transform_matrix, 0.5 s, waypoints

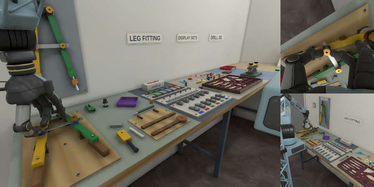R 650 502 56, 3 -2 -100, 81 -58 3, 17, tips 0 -22 158, 30 95 176, 0 18 160, -30 95 176. Camera 140 532 297, 71 -63 -33, -67 -74 -4
matrix: 0.582 0.813 0.028 0.650 0.813 -0.581 -0.018 0.502 0.002 0.033 -0.999 0.056; gripper: 0.017; thumb: 0.000 -0.022 0.158; index: 0.030 0.095 0.176; middle: 0.000 0.018 0.160; ring: -0.030 0.095 0.176

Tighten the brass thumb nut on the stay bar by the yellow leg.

matrix: 0.063 0.995 0.083 0.650 0.998 -0.063 -0.004 0.502 0.001 0.083 -0.997 0.059; gripper: 0.026; thumb: 0.000 -0.027 0.158; index: 0.030 0.097 0.175; middle: 0.000 0.024 0.160; ring: -0.030 0.097 0.175
